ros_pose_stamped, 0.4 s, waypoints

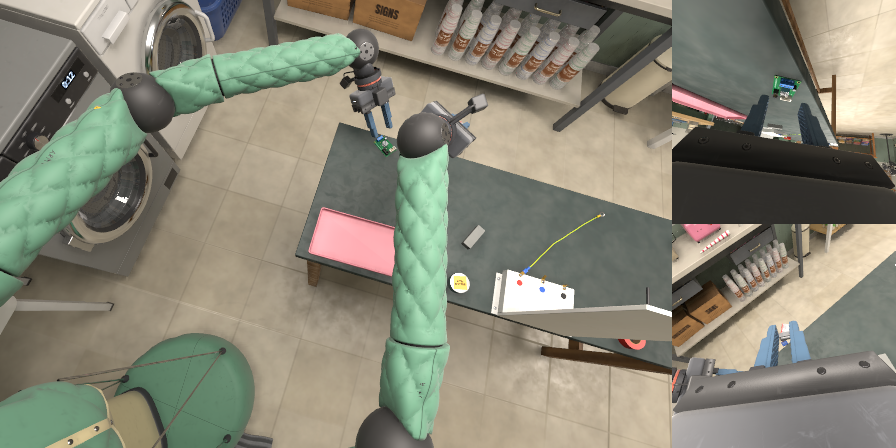R 1077 246 229, 82 18 -54, 22 -98 0, 16. L 1008 396 52, 9 -64 -76, 99 14 0, 42. Camera 594 30 821, 21 22 -95, 87 -48 8
right_pose: {position: {x: 1.0773, y: 0.2462, z: 0.2290}, orientation: {x: -0.873, y: -0.096, z: -0.476, w: 0.053}}
right_gripper: {position: 0.0163}
left_pose: {position: {x: 1.0077, y: 0.3961, z: 0.0521}, orientation: {x: 0.615, y: 0.709, z: -0.225, w: 0.260}}
left_gripper: {position: 0.0421}

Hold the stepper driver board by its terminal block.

right_pose: {position: {x: 1.0771, y: 0.2465, z: 0.2292}, orientation: {x: -0.873, y: -0.096, z: -0.476, w: 0.053}}
right_gripper: {position: 0.0000}
left_pose: {position: {x: 1.0075, y: 0.3934, z: 0.0292}, orientation: {x: 0.613, y: 0.713, z: -0.222, w: 0.257}}
left_gripper: {position: 0.0321}
